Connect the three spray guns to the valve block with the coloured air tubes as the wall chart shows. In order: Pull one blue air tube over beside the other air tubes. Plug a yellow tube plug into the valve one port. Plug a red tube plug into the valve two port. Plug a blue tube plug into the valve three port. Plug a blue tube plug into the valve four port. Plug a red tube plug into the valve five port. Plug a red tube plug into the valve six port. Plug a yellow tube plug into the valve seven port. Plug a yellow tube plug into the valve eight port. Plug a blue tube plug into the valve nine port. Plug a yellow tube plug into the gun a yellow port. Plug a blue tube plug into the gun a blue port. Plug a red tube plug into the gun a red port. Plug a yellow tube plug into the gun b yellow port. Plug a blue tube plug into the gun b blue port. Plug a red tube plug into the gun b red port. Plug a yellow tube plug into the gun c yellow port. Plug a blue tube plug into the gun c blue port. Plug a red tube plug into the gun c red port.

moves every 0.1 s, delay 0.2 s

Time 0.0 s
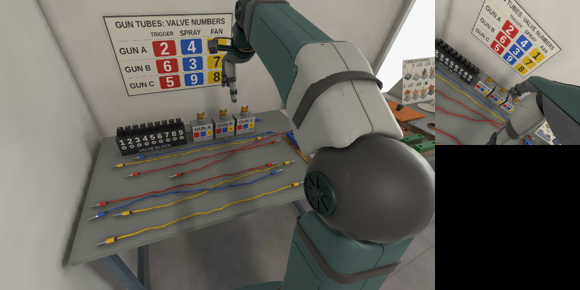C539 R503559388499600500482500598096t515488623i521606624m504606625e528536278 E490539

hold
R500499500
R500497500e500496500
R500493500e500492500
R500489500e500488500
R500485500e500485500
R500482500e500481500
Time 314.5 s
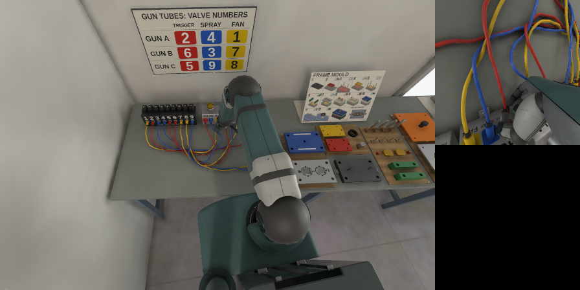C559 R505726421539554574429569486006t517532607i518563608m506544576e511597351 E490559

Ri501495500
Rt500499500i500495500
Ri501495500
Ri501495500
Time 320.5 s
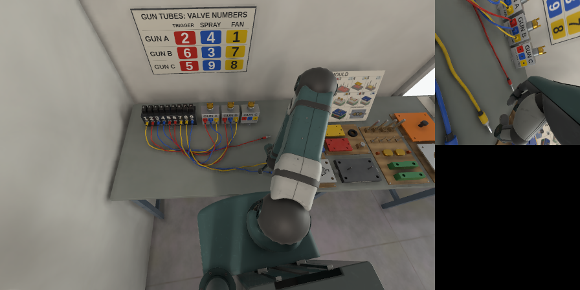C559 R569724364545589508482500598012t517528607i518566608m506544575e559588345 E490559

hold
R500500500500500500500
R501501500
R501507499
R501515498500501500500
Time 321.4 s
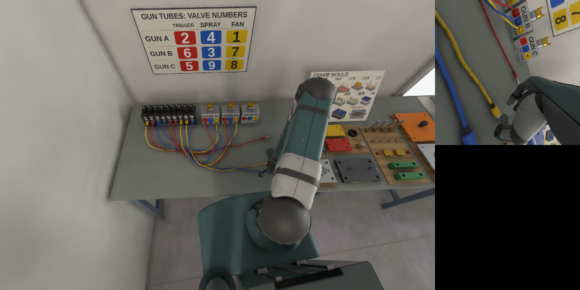C559 R571733363545589507484500599012t517528607i518566608m506544575e562598347 E490559

R500509500
hold
hold
Rt500505500i500495500
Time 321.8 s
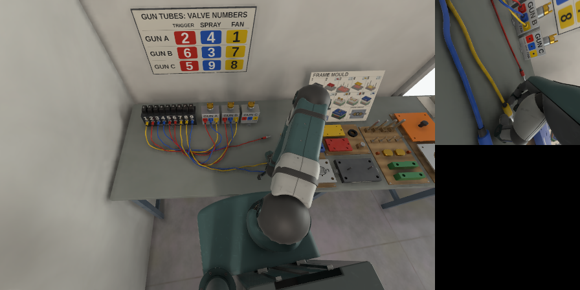C559 R571737363545589507484500599012t517528607i518566607m506544575e562602348 E490559

hold
Ri500495500
Ri500495500
Rt500501500i500495500
Rt500502500i500495500
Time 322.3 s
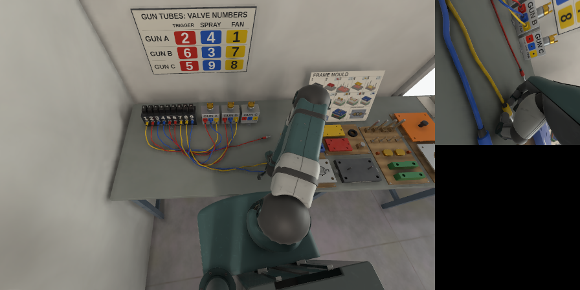C559 R571737363545589507484500599005t517532607i518561608m506544575e562602348 E490559

Rt500500499i500499499m500500499
Rt501503497i501497497m500500497
Rt501507496i501494496
Rt501507496m500500497
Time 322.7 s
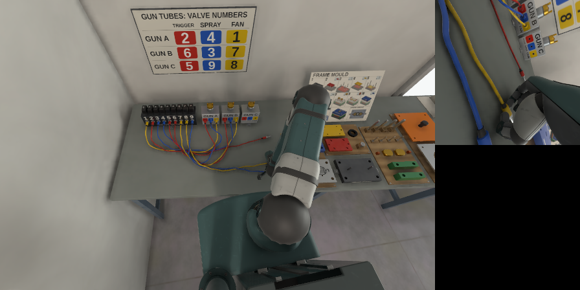C559 R571737363545589507484500599004t517532607i518558608m506544574e562602348 E490559

Rt500505498i501494498m500500497
Rt500503499i501496499m500500497
Rt500502499m500500497
Rm500500497
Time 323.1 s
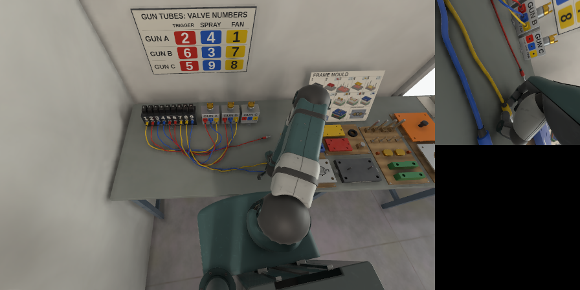C559 R571737363545589507484500599002t518534606i518558608m506544570e562602348 E490559

Rm500500497
hold
Rm500500497
hold
hold
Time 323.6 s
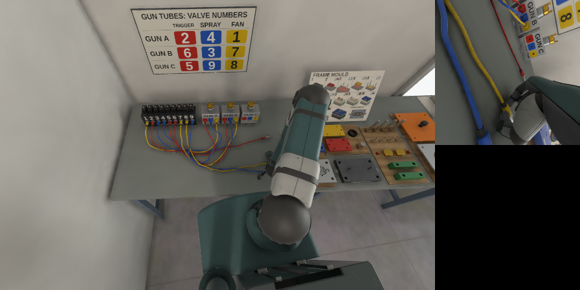C559 R571737363545589507484500599002t518534606i519558608m506544565e562602348 E490559

R500491500t500504498i501494497m500501499
R500480500499499499500t500505498
R500467501497496498500t500506498i501493497
R499461502494492496500
R496464508491487494500t500507497i501492496
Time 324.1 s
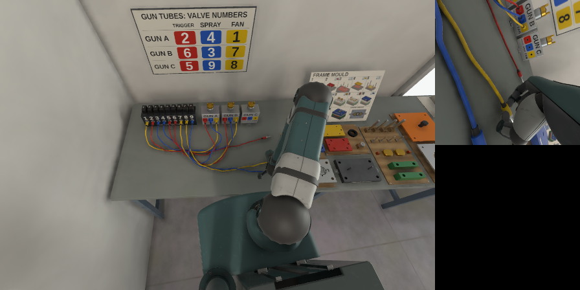C559 R571732363545589507483501599002t518534606i519558608m506545563e561594346 E490559

R492473516490483492500t501508496i501491495
R489485523489480492500t501507497i501492496m500500499
R488494527489480492500t500506497i501493496
R487498528490479492500t500506497
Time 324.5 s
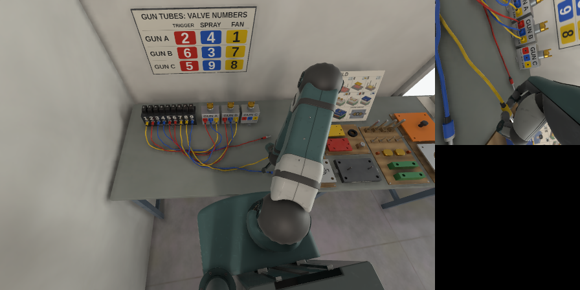C559 R569718367553585506465516592002t518534606i518557608m506545563e555578343 E490559

R486499528490479492500
R485500528490479493500t501508496i502492495
R485500529490479493500t501509496i502490495
R484499529491479493500t500511495i502489494
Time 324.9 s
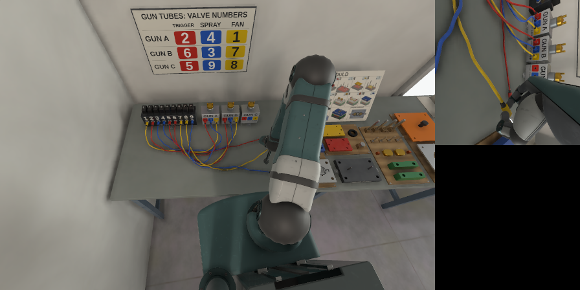C559 R564717379560579510442534574002t518534606i518557608m506545562e548576344 E490559

R484499529491479493500t500509496i501491495
R485499529491479493500t500511495i502489494
R485499529491478493500t501512494i503488493
R485500529491478494500t501513493i503487492
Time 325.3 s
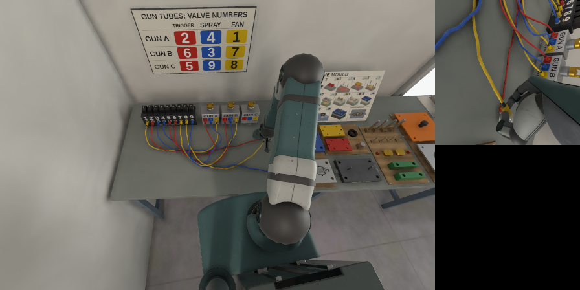C559 R558717391564575519428549548002t518534607i518557608m506545562e542578346 E490559

R484500530491478494500t501514493i502486491
R485501531492478494500
R488505531492479495500
R496514531493484496500
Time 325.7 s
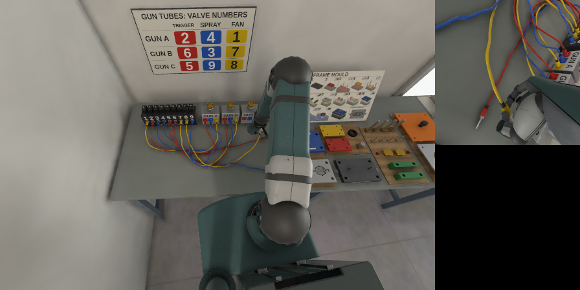C559 R552717404563572530422561516002t518534607i518557608m506545562e538582348 E490559

R504522529495489497500
R508522521497494498500
R507516513499497499500
R503508506t500510494i502490493
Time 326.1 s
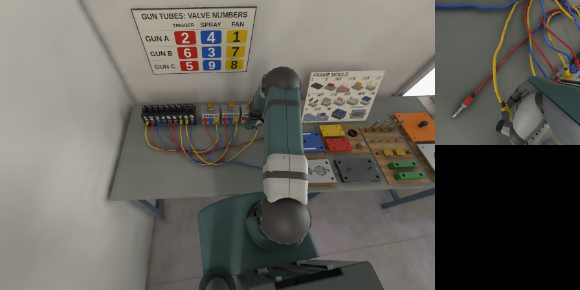C559 R552723416559572536425565494002t518534607i518557608m506545562e537595352 E490559

Rt500506497i502493496
R500500500500500500500
hold
hold
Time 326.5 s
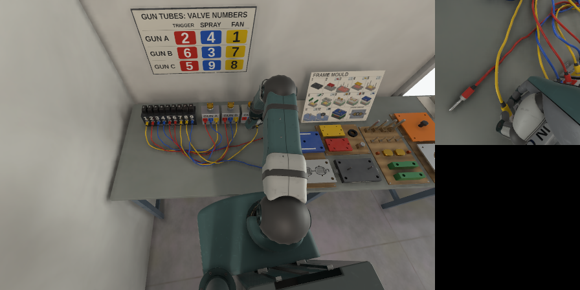C559 R553727419559572537425566493002t518534607i519557608m506545562e538598353 E490559

hold
R499500505502497499500
R499500510504495498500
R499500512503496499500
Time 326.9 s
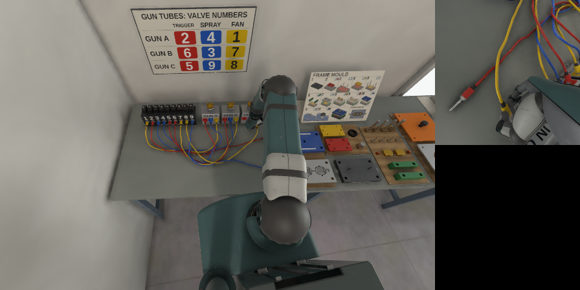C559 R553727419559572537425566492002t519534607i520557608m506545562e538598353 E490559

R499500512
hold
R499500503
hold
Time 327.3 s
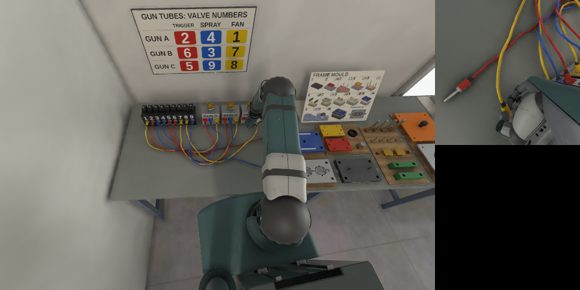C559 R552726424558570542426567491002t519534607i520557608m506545562e537601353 E490559

R500500500t500508497i501492495
Rt499506497i500493495
Rt500508497i501492495
Rt500509495i501491494
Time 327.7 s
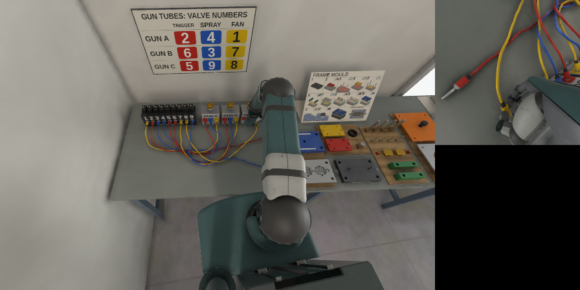C559 R552726424558570542426567491002t519534607i520557608m506545562e537601353 E490559

Rt500509496
Rt500512494i501488493
R500500502t500510495i501490494
R500500505
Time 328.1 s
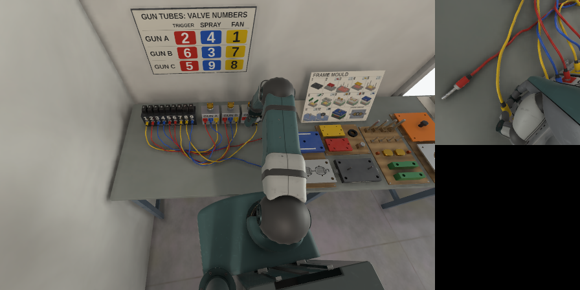C559 R552727424558570542426567491002t518534607i519557608m506545562e537601353 E490559

R500499508i502489494
R500499510t501512494i503488492
R500499511t500514493i503486491
Rt500516492i504484489
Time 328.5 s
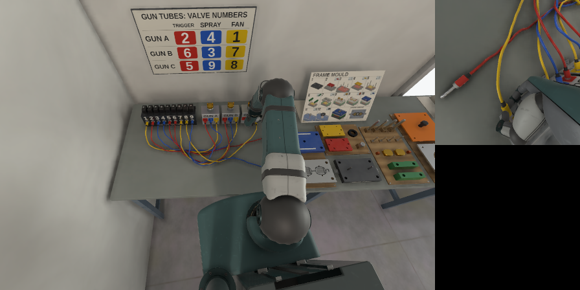C559 R552727426558570542426567491002t519534606i518557608m506545562e537602354 E490559

R501499506t500518490i504482487
Rt500520489i504480486
Rt500521488i505479485
Rt500518490i504482488
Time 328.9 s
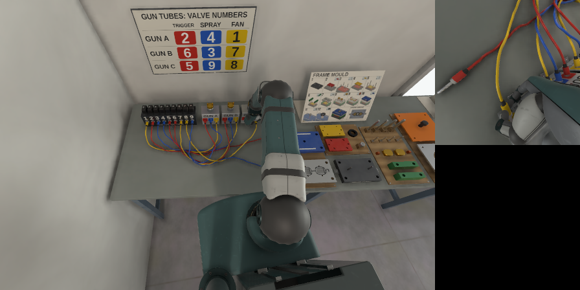C559 R552727427558570542426567491002t520534606i519557608m506545562e537603354 E490559

R500499501t499508496i501492495
R500499500t500499500i500501500
Rt500497501i500503500
R500500500t500496501
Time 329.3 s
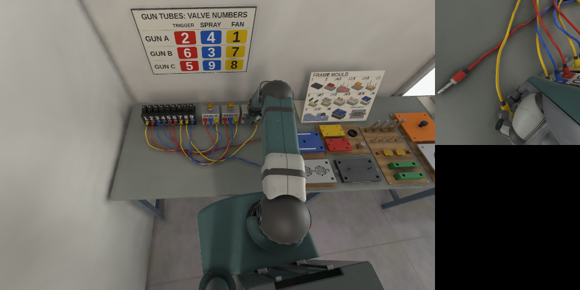C559 R552727427558570542426567491002t520535606i518558608m506545562e537603354 E490559

R500501496
R500501491t500500499
R500500488i500501500m500499503
R500500488500501500500t499501500m500498507
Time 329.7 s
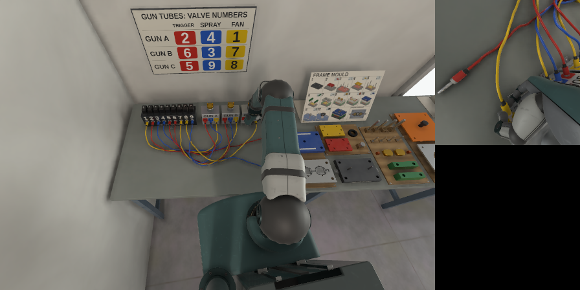C559 R552727426558570542426567491007t520531607i518560608m506545562e537602353 E490559

R500500491
Rt499500500m500500506
Rt499500500m500501505
Rt499504500i500496500m500501505
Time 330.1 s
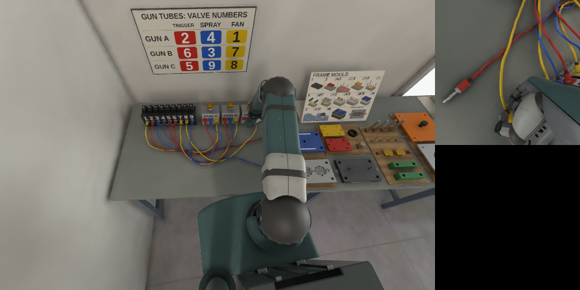C559 R552727422559570542426567492005t519532607i518561608m506543569e537599353 E490559

Rt499505500i500495500m500500503
Ri500495500
Ri501494500
Rt500497500i501494500
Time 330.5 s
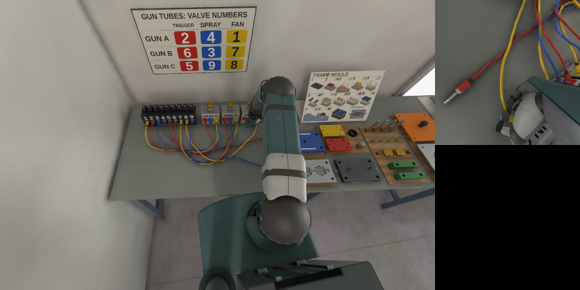C559 R552727422559570541426567492000t518535607i518558608m506543574e537599353 E490559

Rt500500498i501497498
Rt501509495i502491494m500500498
Rt502516491i503486490m500500497
R500500500t502518490i503484489m500500497
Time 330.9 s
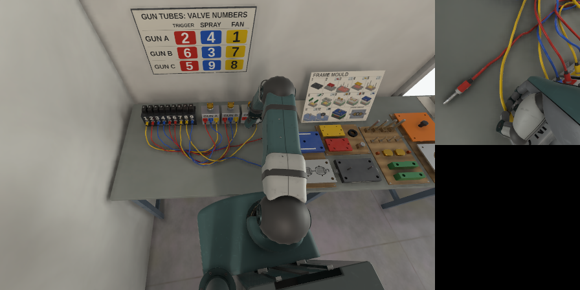C559 R552727422559570541426567492000t518534606i519554608m506543574e537599353 E490559

Rm500500497
Rt501513494i502489493m500500497
R500500505t501508496i502492495m500500497
R501500510i501492496m500500497
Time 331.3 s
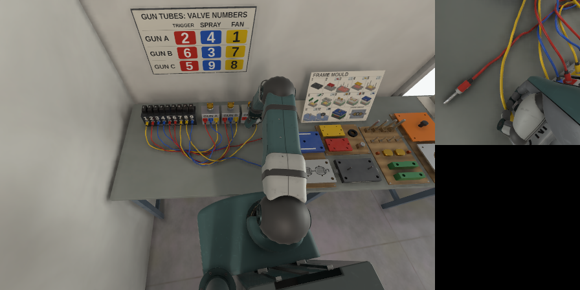C559 R552727422559570541426567492000t518536606i519553608m506543570e537600353 E490559

R502499514t500510495i500490494m500500497
R501499516t500512494i501489493m500500497
R501498518t499513493i502487492m500500497
R501499519t498515493i500485491
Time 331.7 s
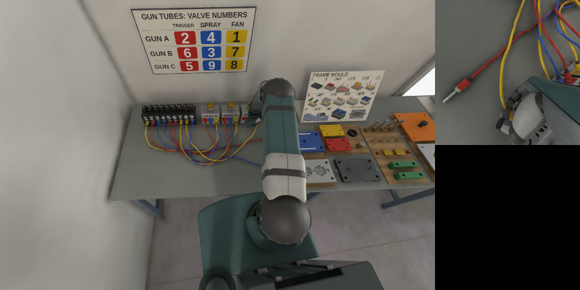C559 R552727425559570541426567491000t521536605i522554608m506544566e537602354 E490559

R501497521t499516492i502483489m500501498
Ri503483489
R501497520502500500500m500501499
hold
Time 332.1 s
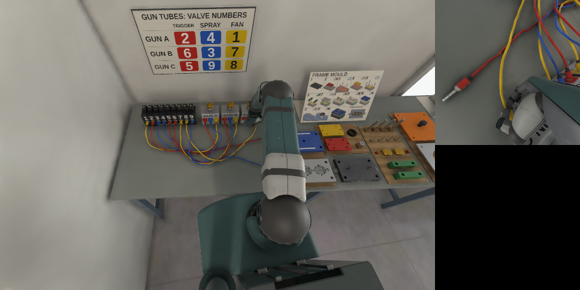C558 R552728426558571540426567490000t520537604i520554607m506544563e537603355 E490559

Rt500518491i503482488
R502496521t501521488i504479485
R503495521t501522487
Ri504478484
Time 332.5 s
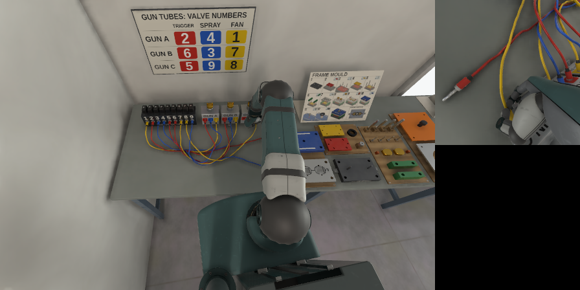C558 R552728426558571540426567490000t520537604i520554607m506545563e537603355 E490559

hold
R501499515
R500499512
R501500512
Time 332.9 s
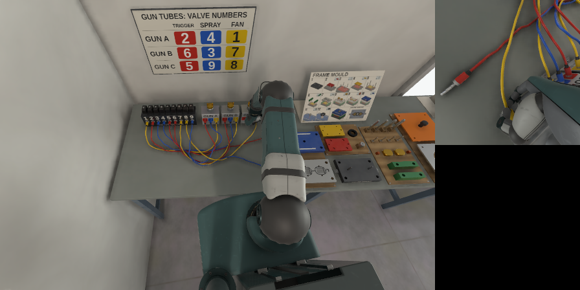C559 R553727427558570541426567491000t520538603i519554608m506545563e537604354 E490559

hold
R501499512
R501498512
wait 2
R501498514
hold
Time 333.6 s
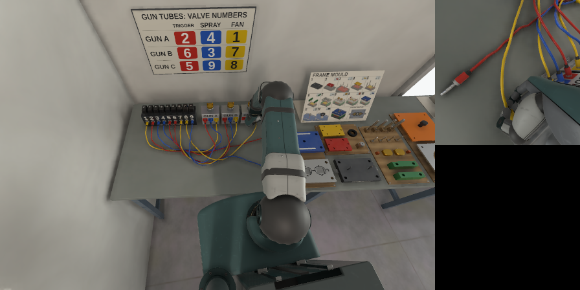C559 R553727427558570541426567491000t520538603i519554607m506545563e537604355 E490559

R500498510
R498498505
R497498500
R496499496
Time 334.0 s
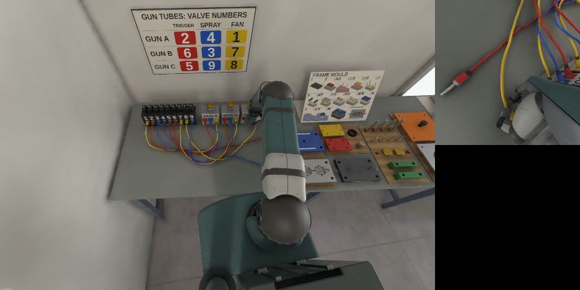C559 R553727427558570541426567491000t520538604i519554608m506545563e537604354 E490559

R496499496
hold
R497500497t501522485i505478481
hold
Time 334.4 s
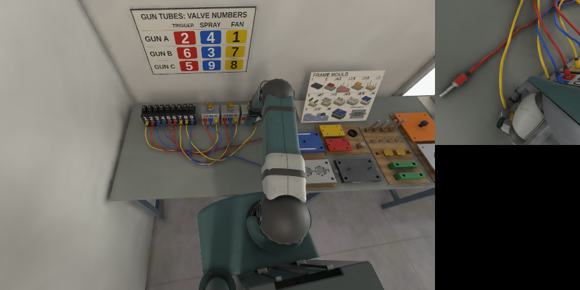C559 R552727425558570541426567492000t519538605i519554609m506545563e537602353 E490559

Rt501522486
R497500498t501515491i504485487m500500503
R497500499t499502498i500500495m500499506
Rt498492501i499511498m500499510
R497499498t498491502i498513499
R495493494t498491502i498512502m500500505
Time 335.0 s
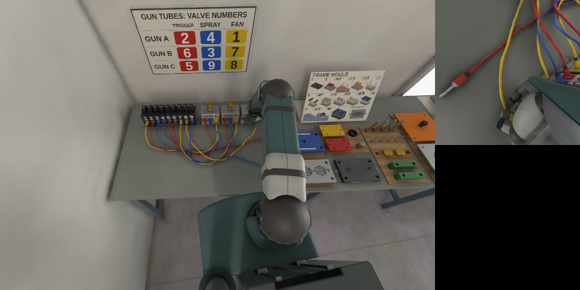C559 R552727426558570541426567492000t519535606i519555607m506544567e537602354 E490559

R492484488501502501500t499496500i499504501
R492475479503509503500t500500499m500500501
R495471470505517505500i500499500
R501478465506524507500
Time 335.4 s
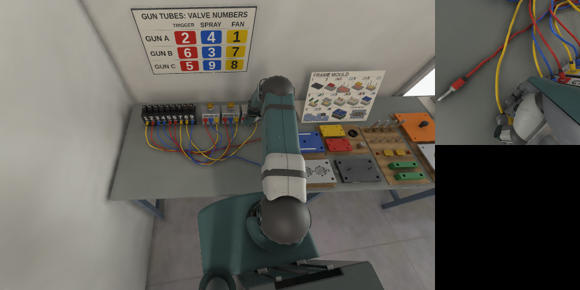C559 R549723422559570541425566494013t517527607i517567608m506543574e535593352 E490559

R506490464506526508500
R510498464506527509500
R511501465507527509500
R511501465507527510500
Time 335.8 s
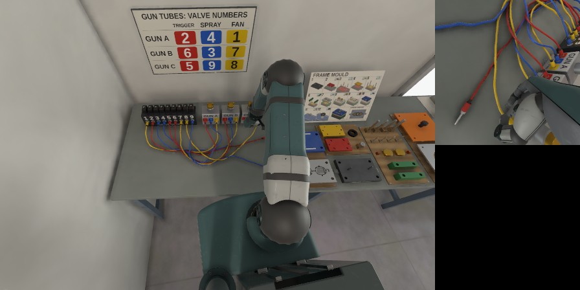C559 R550715407562573527422557526012t517528606i517566608m506543574e537580347 E490559

R511501465507527510500
R511501466507527510500
R512502465507527510500
R511502466508526510500
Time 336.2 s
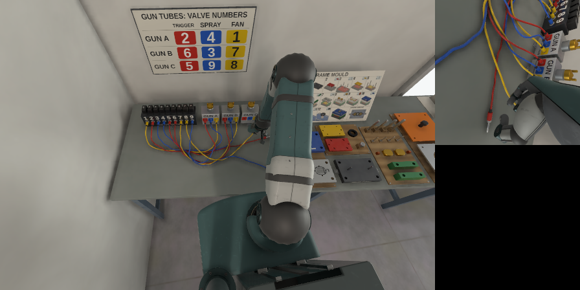C559 R554716392559580511432542560012t517528606i517566608m506543574e542576345 E490559

R511502466508526510500
R511502466508526511500
R512502466508526511500
R513503465508526511500
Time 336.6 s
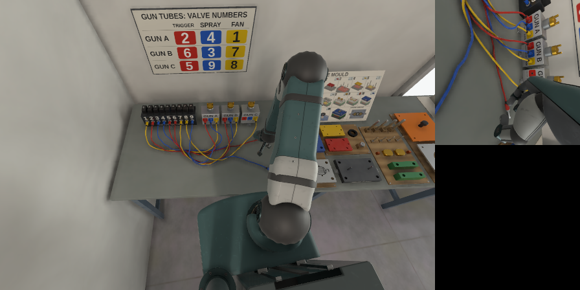C559 R558717377548588500455525586012t517528606i517566608m506543574e547575343 E490559

R512505465508525510500
R512512464508524510500
R512517463508523509500
R511518469506518507500
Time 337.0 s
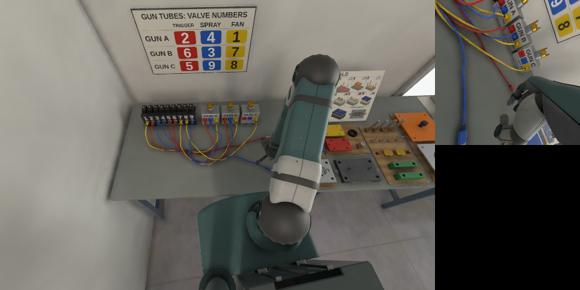C559 R562719363532595496487509599012t517528606i517566608m506543574e555579343 E490559

R508514478505513504500
R504508488
hold
R501500500500500500500
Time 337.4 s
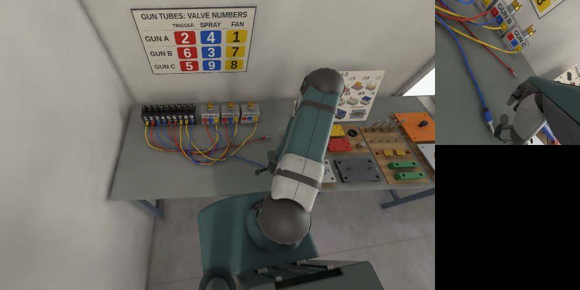C559 R565725351522597498511500599012t517528606i517566608m506543574e562588344 E490559

hold
hold
hold
hold
R499508500500502502500
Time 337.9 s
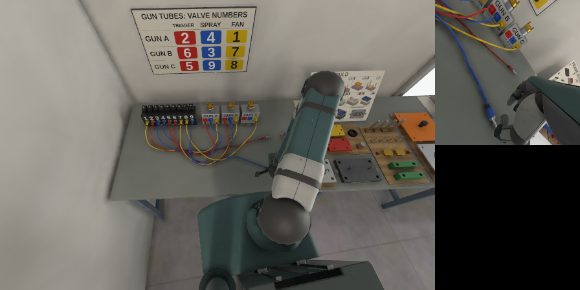C559 R565726351523597498512500599012t517528606i517566608m506543574e563588344 E490559

R499516501500505504500
R498522502500506505500
R498523502501505504500
R498521500501503503500
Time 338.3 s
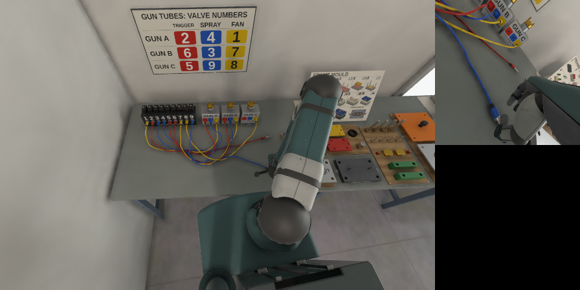C559 R565731352518598497517500599012t517528606i517566608m506543574e563593345 E490559

R499516500500501501500
R500509500
hold
hold
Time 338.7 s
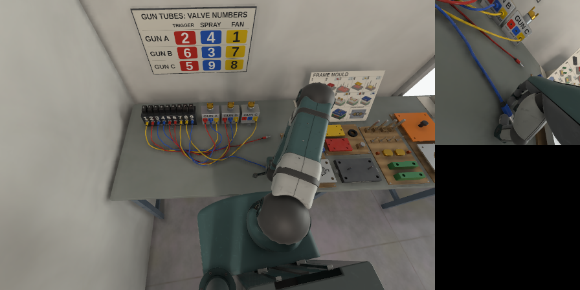C559 R564738352516599497519500598012t517528606i517566608m506543574e564600347 E490559

Rt500504500i500495500
hold
Ri500495500
Rt500502500i500495500
Rt500502500i500495500
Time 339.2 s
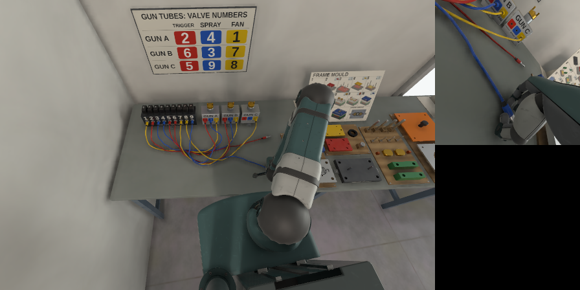C559 R564738352516599497519500598006t517531606i518561608m506543574e564600347 E490559

Rt501500500i500499500
Rt500501498i500498498
Rt501505497i501495497m500500497
Rt501507496i502493496
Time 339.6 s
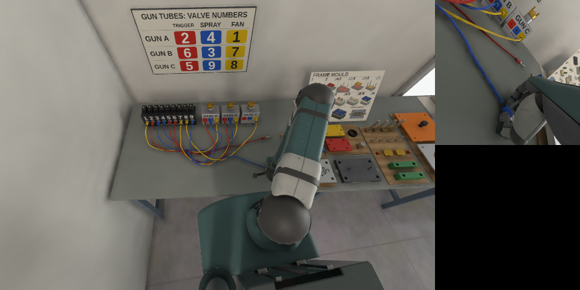C559 R564738352516599497519500598004t518532606i518559608m507543574e564600347 E490559

Ri501494497m500500497
Rt500508497i501492497m500500497
Rm500500497
Rm500500497
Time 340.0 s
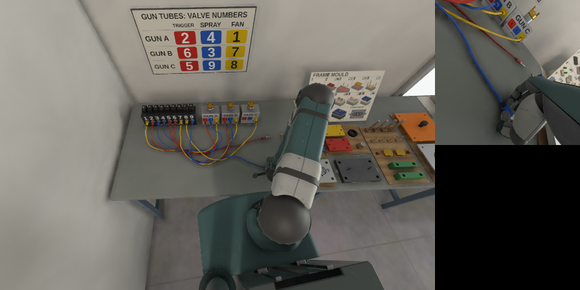C559 R564738352516599497519500598002t518534605i518558607m507544570e564600347 E490559

Rm500500497
hold
Rt502507496m500500497
hold
R500499500t502509496i502491495m500501498
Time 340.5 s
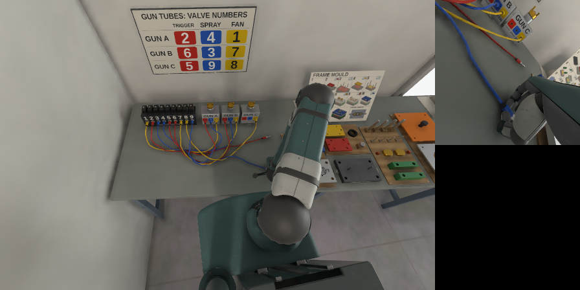C559 R564738352516599497519500598001t517534606i518557608m507544566e564600347 E490559

R500491500t502512494i503488493m500501498
R500481500499499499500i503487492
R500468501496495498500t501514493i501486492
R499461502493490496500t502514493
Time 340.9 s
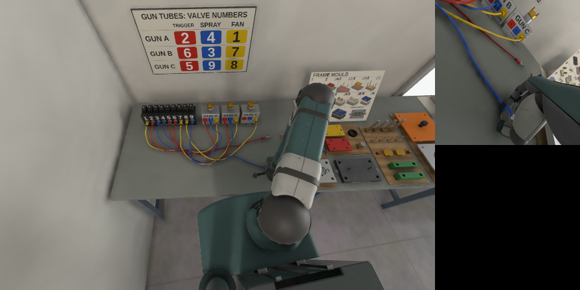C559 R564736352516599496519501598001t518534606i521557607m507545563e563596346 E490559

R497463508491485495500
R494472514490482494500
R491484520490479494500
R489494525490479494500
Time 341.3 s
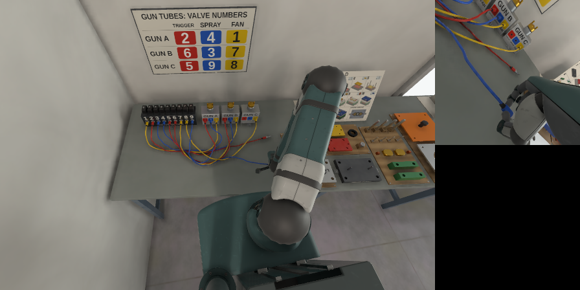C559 R564721354523597490503510599001t517534606i520557608m507545563e558577341 E490559

R488498527491478494500
R488499527491478494500
R487499528491478495500
R487499528491479495500
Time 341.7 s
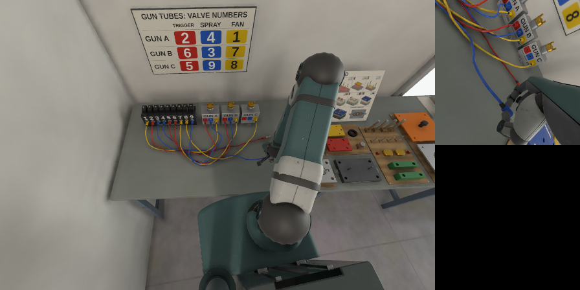C559 R560718363536592486474524594001t517534606i520557608m507545563e550573341 E490559

R486499528491479495500
R486500527491478495500
R486500528492478495500
R487500528492478496500
